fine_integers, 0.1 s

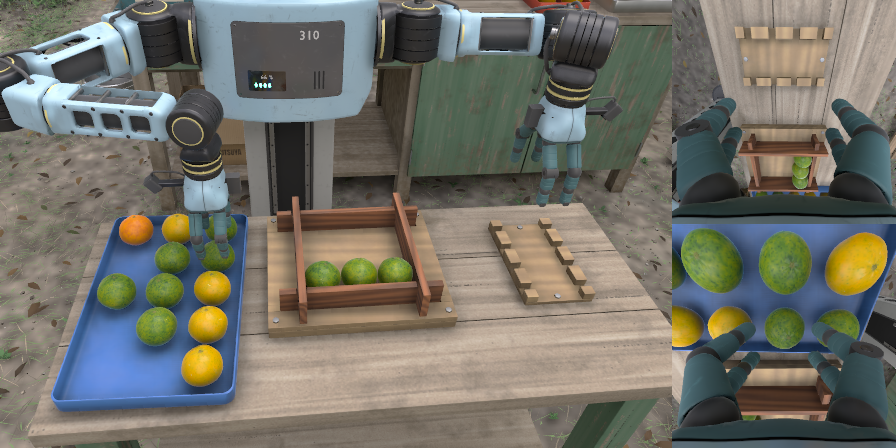R 359 -137 81, 0 1 -100, -100 -1 0, 58, tips 19 -37 131, 19 37 131, -19 36 131, -19 -37 131. L 380 388 200, 0 0 -100, 100 1 0, 100, tips 19 58 131, 19 -58 131, -19 -58 131, -19 58 131. Base. Camera 1055 -17 692, -76 9 -65, 10 99 3
35877,-13683,8080,-22278,22093,68,5751,1911,-3702,13063,1857,3669,13108,-1857,3648,13094,-1857,-3662,13088,37957,38840,20040,-22132,-22254,37,9952,1861,5771,13117,1857,-5801,13096,-1857,-5795,13112,-1857,5787,13097,0,0,0

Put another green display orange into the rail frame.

35894,-13738,7854,-22292,22120,42,5843,1909,-3722,13064,1857,3760,13107,-1857,3730,13099,-1857,-3696,13090,37945,38850,20044,-22133,-22254,30,9926,1860,5719,13086,1857,-5784,13144,-1857,-5833,13102,-1857,5754,13119,-2,14,0
